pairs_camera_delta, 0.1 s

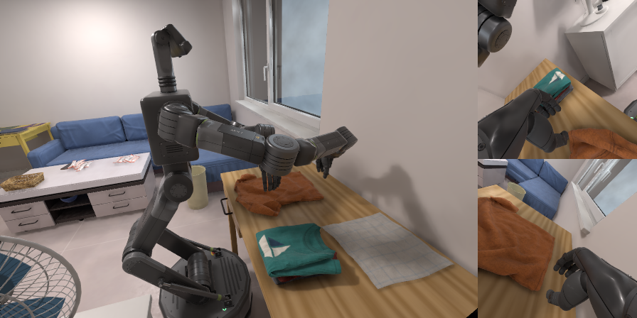R 368 59 952, 7 90 44, -3 -44 90, 39, tips 15 20 124, 21 74 125, 4 74 125, -12 74 121, -27 76 109. L 110 107 886, 7 93 36, -3 -36 93, 41, tips 15 -19 124, 21 -75 125, 4 -75 125, -13 -76 122, -27 -77 109. Base. Camera 1362, -7 -92 -39

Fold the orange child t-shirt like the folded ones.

R: position x=+1 y=+21 z=+10 rotation rx=+0.0 ry=-0.1 rz=+0.1 thumb thumb_x=+0 thumb_y=+0 thumb_z=+0 index index_x=+0 index_y=+0 index_z=+0 middle middle_x=+0 middle_y=+0 middle_z=+0 ring ring_x=+0 ring_y=+0 ring_z=+0 little little_x=+0 little_y=+0 little_z=+0 | L: position x=+2 y=+20 z=+9 rotation rx=+0.1 ry=+0.4 rz=+0.3 grip=-1 thumb thumb_x=+0 thumb_y=+0 thumb_z=+0 index index_x=+0 index_y=+0 index_z=+0 middle middle_x=+0 middle_y=+0 middle_z=+0 ring ring_x=+0 ring_y=+0 ring_z=+0 little little_x=+0 little_y=+0 little_z=+0 | base forward=+0 left=+0 turn_left=+0.0
